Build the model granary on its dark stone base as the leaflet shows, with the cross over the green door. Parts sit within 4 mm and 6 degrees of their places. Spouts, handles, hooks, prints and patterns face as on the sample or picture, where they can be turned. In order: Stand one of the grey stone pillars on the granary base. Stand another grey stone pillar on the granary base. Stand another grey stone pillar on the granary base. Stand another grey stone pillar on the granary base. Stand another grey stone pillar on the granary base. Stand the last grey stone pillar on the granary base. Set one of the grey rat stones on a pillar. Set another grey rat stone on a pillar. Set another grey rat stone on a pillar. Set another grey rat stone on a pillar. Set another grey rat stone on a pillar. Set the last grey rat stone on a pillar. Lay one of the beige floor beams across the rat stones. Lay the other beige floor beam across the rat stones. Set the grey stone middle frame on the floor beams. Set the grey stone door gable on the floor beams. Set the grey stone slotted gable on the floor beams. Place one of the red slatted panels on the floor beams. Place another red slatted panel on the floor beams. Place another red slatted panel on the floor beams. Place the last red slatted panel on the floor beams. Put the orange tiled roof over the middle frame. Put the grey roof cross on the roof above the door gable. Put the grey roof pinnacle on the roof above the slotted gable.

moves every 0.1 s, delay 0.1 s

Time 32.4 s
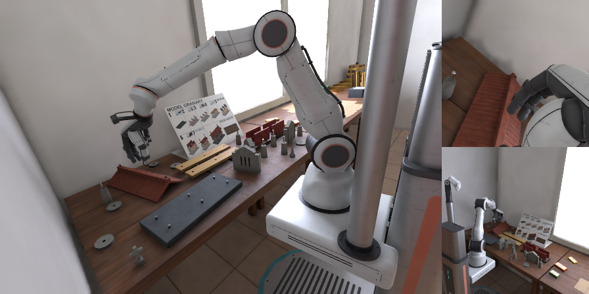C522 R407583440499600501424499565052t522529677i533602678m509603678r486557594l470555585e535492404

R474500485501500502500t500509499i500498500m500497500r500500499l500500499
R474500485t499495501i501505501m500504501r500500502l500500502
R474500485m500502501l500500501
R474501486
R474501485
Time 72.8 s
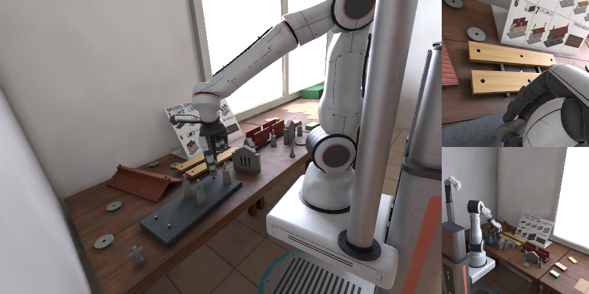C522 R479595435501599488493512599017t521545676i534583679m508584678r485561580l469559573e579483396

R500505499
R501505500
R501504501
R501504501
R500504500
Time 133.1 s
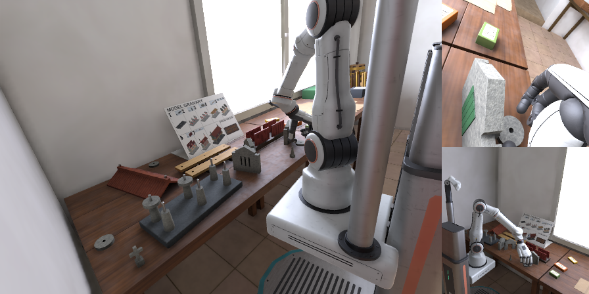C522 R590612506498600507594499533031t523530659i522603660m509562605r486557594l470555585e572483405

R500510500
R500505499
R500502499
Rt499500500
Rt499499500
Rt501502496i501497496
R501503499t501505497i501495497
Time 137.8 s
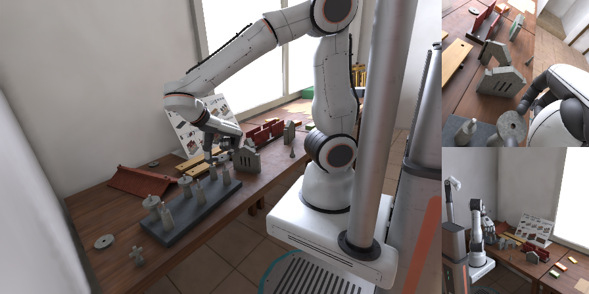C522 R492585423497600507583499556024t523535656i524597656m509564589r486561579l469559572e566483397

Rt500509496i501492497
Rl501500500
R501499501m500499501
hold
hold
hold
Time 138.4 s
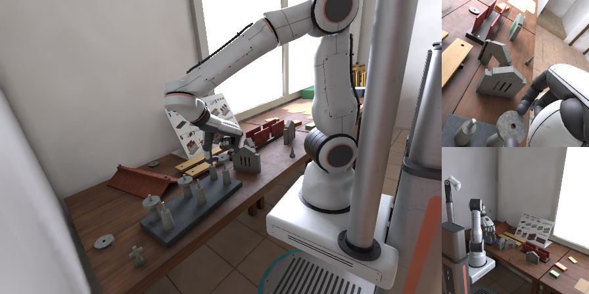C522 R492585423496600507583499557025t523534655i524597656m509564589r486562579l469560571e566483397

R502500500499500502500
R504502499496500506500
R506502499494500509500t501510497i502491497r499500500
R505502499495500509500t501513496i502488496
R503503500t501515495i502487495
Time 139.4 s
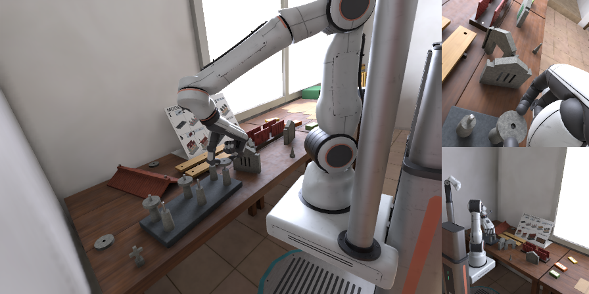C522 R493588422484599500582513556025t523534656i524597656m509564588r485561579l469560571e575483397

R501504500m500499501
R501505500
R500505500
R500504501
R501504501
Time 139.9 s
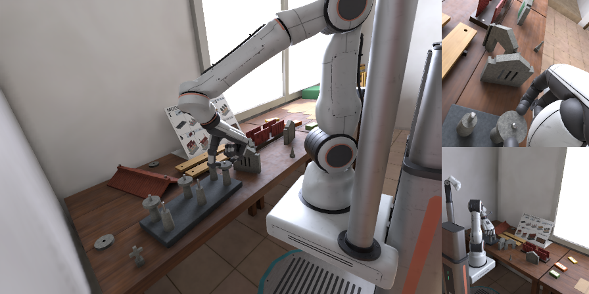C522 R493591422485599500582513556025t523534656i524597656m509564589r485561579l469560571e574483397

R501504500
R501504500
R501504501
R501505501
R500504500
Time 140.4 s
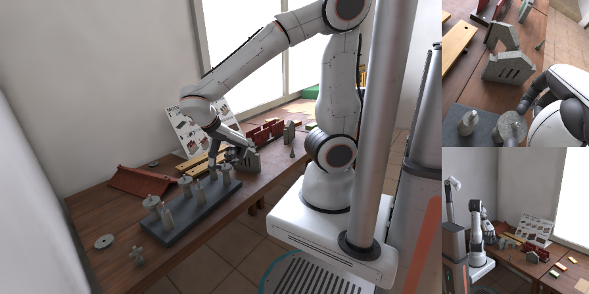C522 R493594422485599500582513556025t523534656i524597656m509564589r485561579l469560571e573483397

hold
Rt501510496
Rt502512495i502490496
Rt502514495i502488496
Rt500508498i501493498
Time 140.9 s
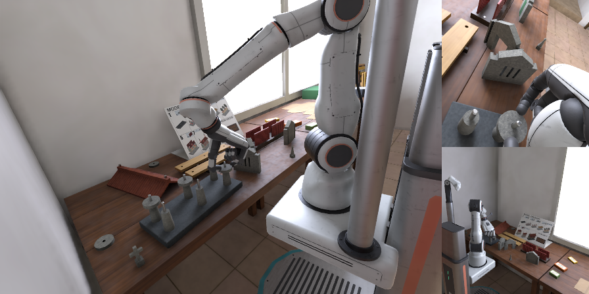C522 R493595422485599500582513556025t524534655i524597656m509564589r485561579l469560571e572483397

R501501501t499501500i500499500l500500501
Rt499499500i500501500l500500501
Rt500498500i500502500l501500500
Rt500497500i500503500l501500500
Rt499497501i499503501
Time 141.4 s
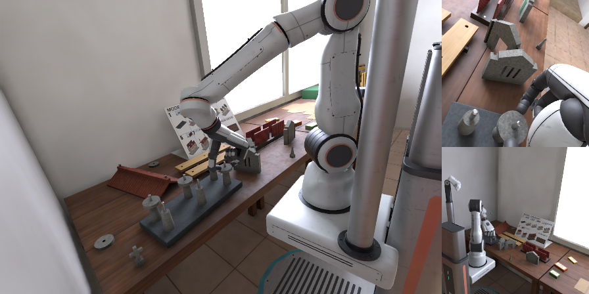C522 R493595422484599500582513556027t523533655i524599656m509564589r485561579l468560572e572483397

Rt498496504i499504504m500499505r500499502l500499502
Rt499498503m500498510r501496508l501497507
R500495500t500499502m500497511r500498506l502495506
R500486500m500500509r500498509l501499504
R497476503500499500500m500501506r500499506l501500502
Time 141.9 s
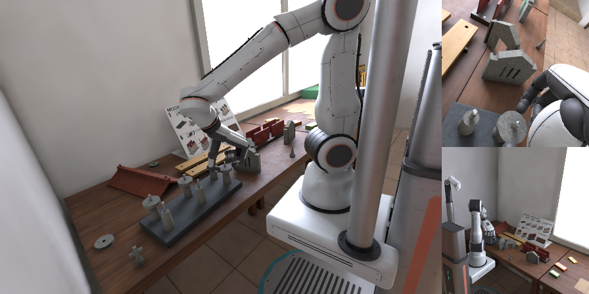C522 R493593422485599500582513556032t522529659i523603660m509561600r486558586l469556578e572483397

R489468510500498500500m500501504r500499507l501500502
R479473517500496499500r500500503l500500502
R468489525501494498500r500500502l500500502
R461503529502492498500m500500501l500500502
R459509531502491499500l501500502
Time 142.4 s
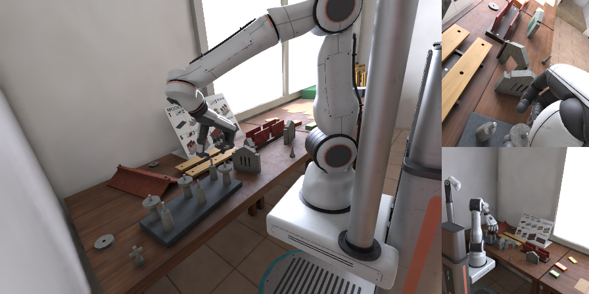C522 R482583431487599499578511562032t522529659i523603660m509562605r486557593l469556581e568483398

R460511531502491500500l501500502
R460511530502492500500l501500502
R460510531502491500500
R460511531502491500500l500499501
R461511531502491500500
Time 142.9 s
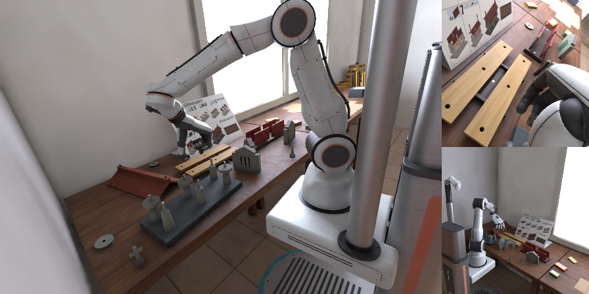C522 R460589447490600499566507574032t522529659i523603660m509562606r486557594l470556584e546487402

R460511530502491500500
R460510530502491501500
R460510531503491501500
R461510531503491501500
R460511530502491501500
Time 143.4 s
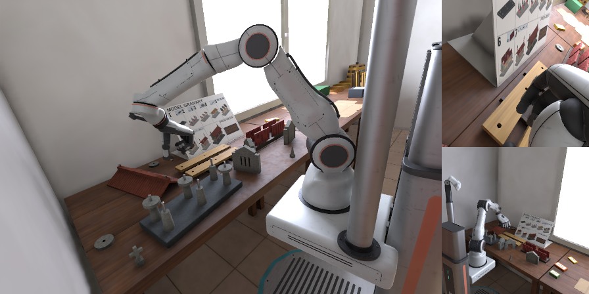C522 R438595464493600500554504584032t522529659i523603660m509562606r486557594l469555584e527497408

R460511530502491501500
R461510531503491501500
R461510530503491501500
R460511530502491501500
R460512531502491501500
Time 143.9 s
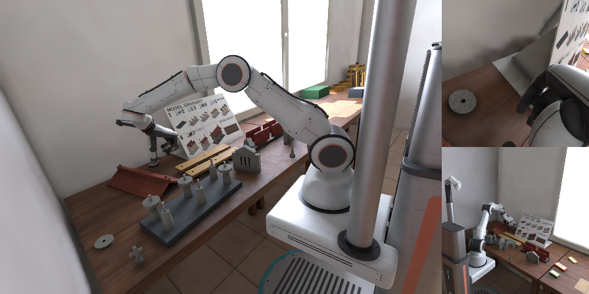C522 R417601480494600501539501592032t522529659i523603660m509562606r486557594l469555584e510512416

R462512530503492501500
R467513526502494502500
R476516519501497502500
R485514512
R493507505
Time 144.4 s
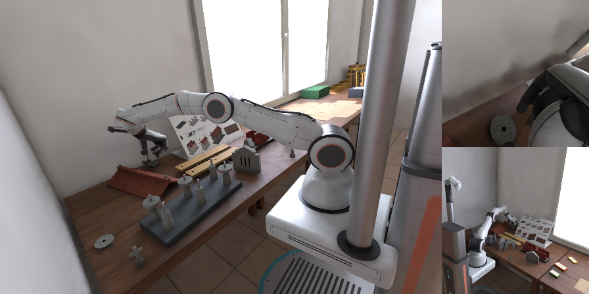C522 R399609493495600502529499596032t522529659i523603660m509562606r486557594l469555584e496535424

hold
hold
hold
R502507500
R502513500501499500500
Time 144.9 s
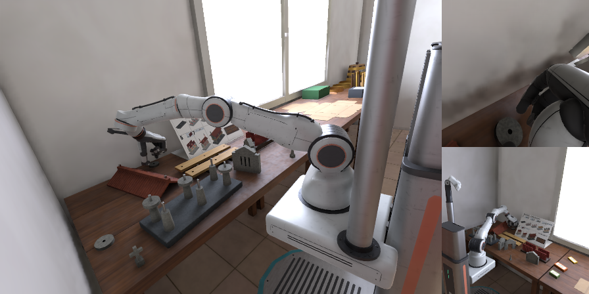C522 R398610494494600503529499596032t522529659i523603660m509562606r486557594l469555584e495539425

R501514500
R501509500
R502505500
hold
hold
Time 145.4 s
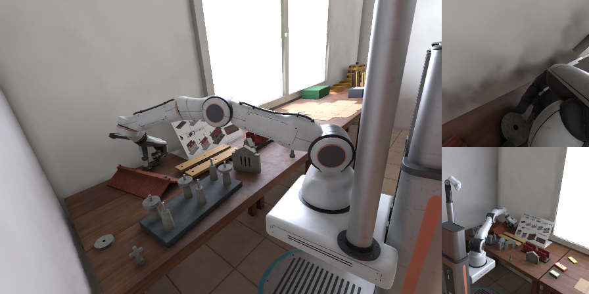C522 R398615494494600504528498596032t522529658i523603660m509562606r486557594l469555584e495539424

R501503501t501503496i501497496
R501504501t501505496i501495496
R502504500t501505497
R502501500t500499501i500500499
Rt500506499i501494498m500500498r500500498l501501499
Rt501513497i502487495m500499495r500500496l501501496
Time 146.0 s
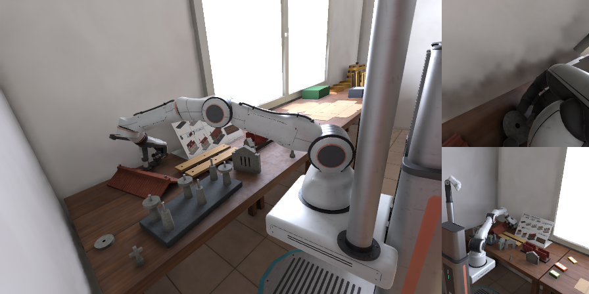C522 R398616494494600504528498596027t524533655i524600656m509562606r486557594l469555584e495539425

Rt501519494i503482493r500500496
R502498500m500500495r500500496l501501496
R502491500t502519494i503482493m500500495r500500496l501501497
R504482498r500501496l501501497
R513475491m500500496r500501496l500501497
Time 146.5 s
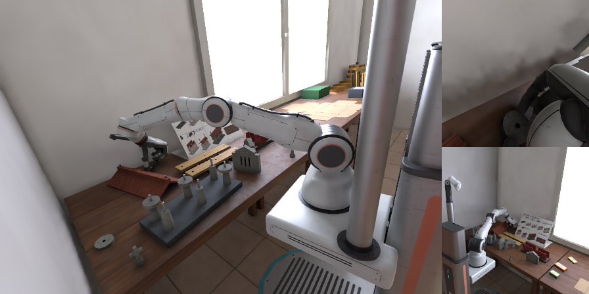C522 R398616494494600504528498596024t523535654i524598656m509562598r486557588l470557579e495539424

R524474483m500500496r500501496l500501497
R533477477500499500500
R538482474t501518494i503481493m500501496r500501496l500501497
R541485472499499500500
R542485471499498499500
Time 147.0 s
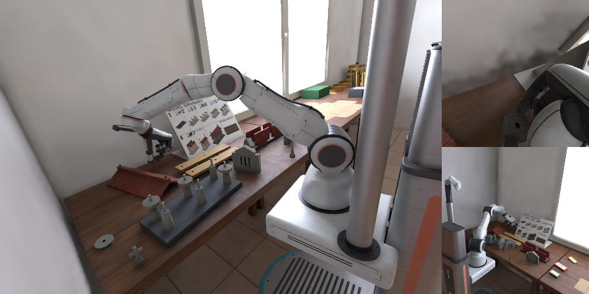C522 R411604484493600504527498596024t524535654i524598656m509562592r486558582l469558575e508515418

R542485471500498499500m500502498r499502499l500501499
R543485471
R543485471499499499500
R542485471499499498500r500502499
R542484471499499498500
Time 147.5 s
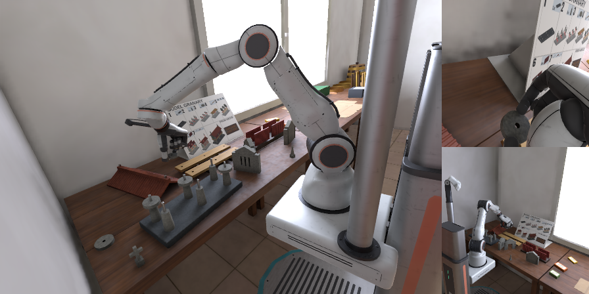C522 R434596468492600504524498597025t524535654i524598656m509564589r486560580l469560573e530495408

R541485471499498498500
R541485471
R542485470499499499500
R542484471499499499500
R542484471499498499500
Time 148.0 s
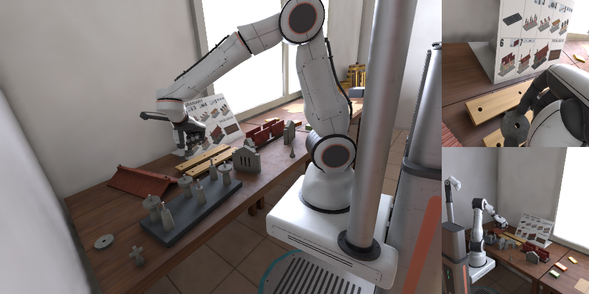C522 R456588451492600504521498598025t524535654i524598656m509564589r486561579l469560572e554485400

R541486471
R539489472499499498500
R532496478
R521505486
R510508493
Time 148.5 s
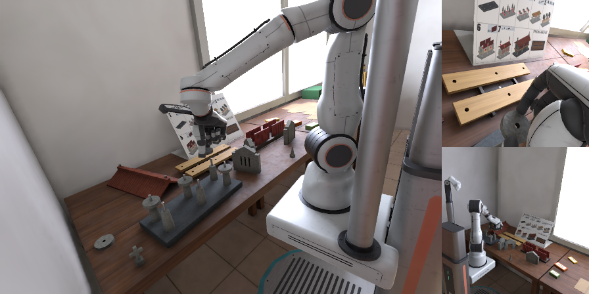C522 R477583436492600504518498598025t524535654i524598656m509564589r486561579l469560572e578483397

hold
hold
hold
hold
R500501499
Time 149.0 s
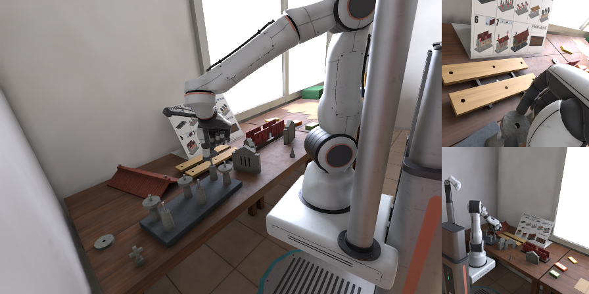C522 R480585435493600503518498598025t524535654i524598656m509564589r486561579l469560572e579483397

R500503499
R500505499
R500505499t500518494
R500505499
R501504500
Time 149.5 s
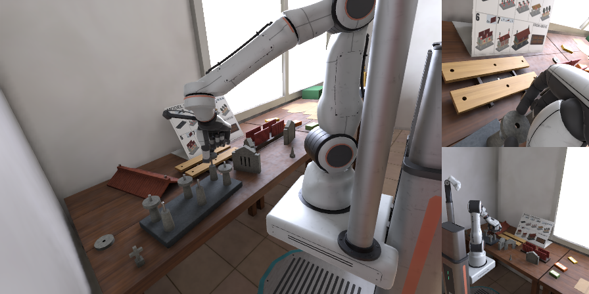C522 R479587434493600503519498598025t524535654i524598656m509564589r486561579l469560572e578483397

R501504501
R501505501
R501505500
R501504500
R500504500
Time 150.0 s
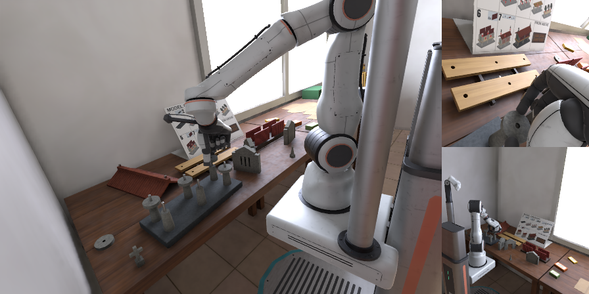C522 R480590434493600503518498598025t523535654i524598656m509564589r486561579l469560572e577483397

R500505501
R501505501
R501505500
R501505500
R501505500
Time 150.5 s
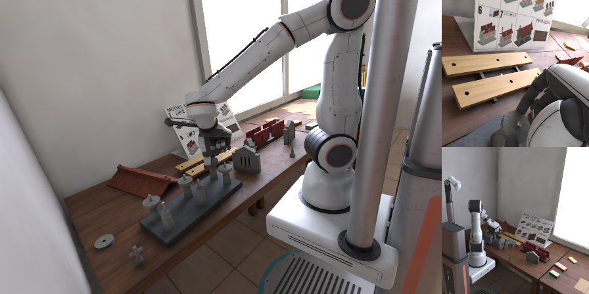C522 R479593434493600503518498598025t523535654i524598656m509564589r486561579l469560572e575483397

R501504501
R500504501
R500504500
R501502500
hold
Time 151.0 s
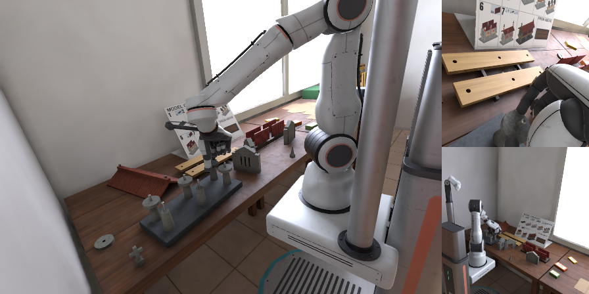C522 R479595434493600503518498598025t523535654i524598656m509564589r486561579l469560572e574483397

hold
Ri503482493
R501500500t500508498i501491497
R501501500t500499500i500499500
Ri500501500
Rt500499500i500502500
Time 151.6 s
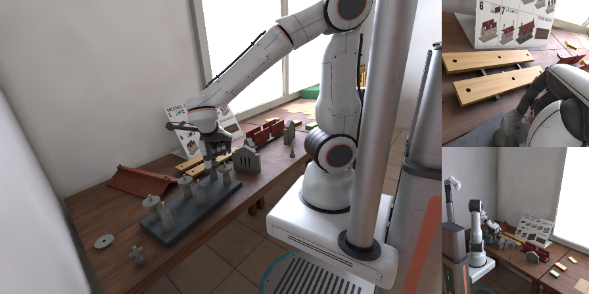C522 R480596434493600503518498598026t523534654i524599656m509564589r486561579l469560572e574483397

Rt500499500i500502500
Rt499497503i499503503
R500500501t498497504i499503505
R500498501t499498503i499502503m500499502r500499501l500499501
R500489501i500500501m500499507r500497504l501497504
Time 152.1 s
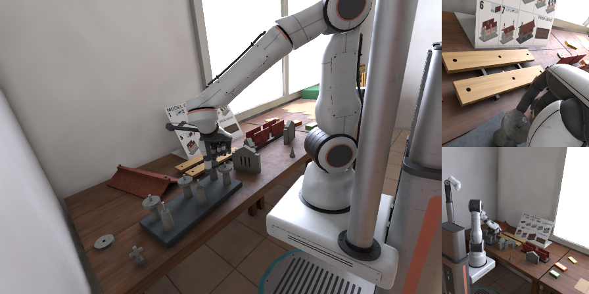C522 R479596434493600503518498598033t522530658i522604660m509564589r486561579l469560572e573483397

R502478502500499500500m500497511r500495506l502495506
R506469509500497500500m500498511r500498509l501498505
R510467519500494500500m500500508r500499506l500499503
R516477532500490500500m500501505r500499504l500500502
R521490541500486500500r500500503l501500502
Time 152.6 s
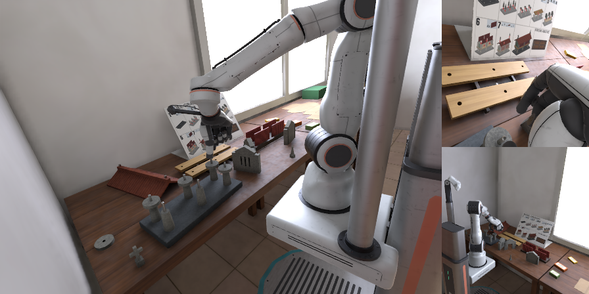C522 R482583440493600502511499599031t522530658i523603660m509562603r486557589l469556579e583484397

R523499544501483500500r500500503l501500502
R522502542501482500500m500500501r500500503l501500502
R522503542501483500500r500500502l500500503
R521503540502484501500
R519502536502485501500l500500502
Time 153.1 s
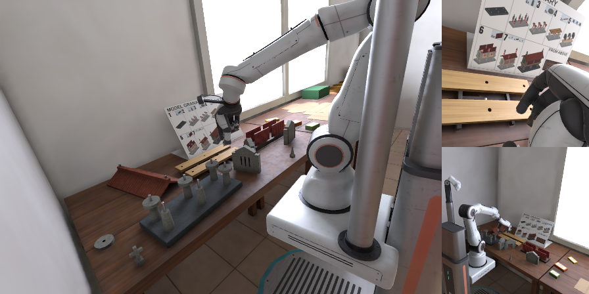C522 R494583462493600498479501598032t522530658i523604660m509562605r486557593l470555583e596487386

R517502532502487501500
R515502530502488500500
R515502528501489500500
R514502527501490501500
R513502526501490501500
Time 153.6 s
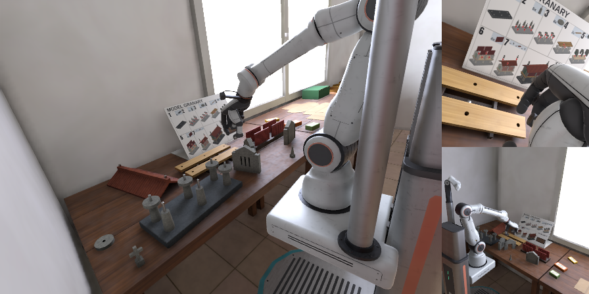C522 R503584479493600497455500589032t522530658i523604660m509562605r486557593l470555584e589487378

R513501525501490500500
R513501525501490500500
R513502525501490500500
R514502526501489500500
R515502530501488500500
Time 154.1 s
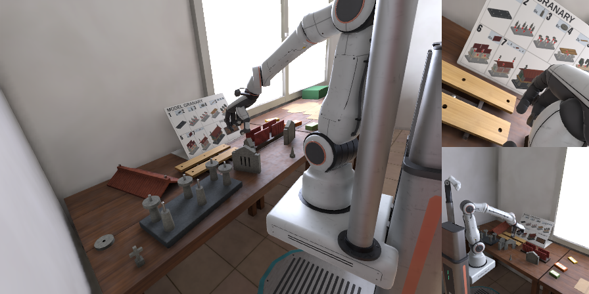C522 R509585493493600496438499579032t522530658i523604660m509562605r486557593l470555584e580484384

R516502532501487500500
R518502535500485500500
R520503539500483500500
R521503542501482500500
R521503542501482500500
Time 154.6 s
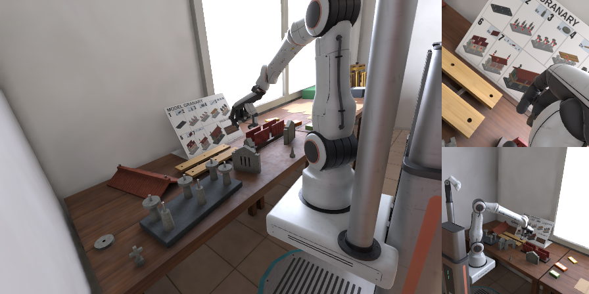C522 R519586512495600494418499558032t522530658i523603660m509562605r486557593l470555584e572483404

R522503542500483500500
R521503540500483499500
R521503541500482499500
R521503541500482500500
R521504541500483500500
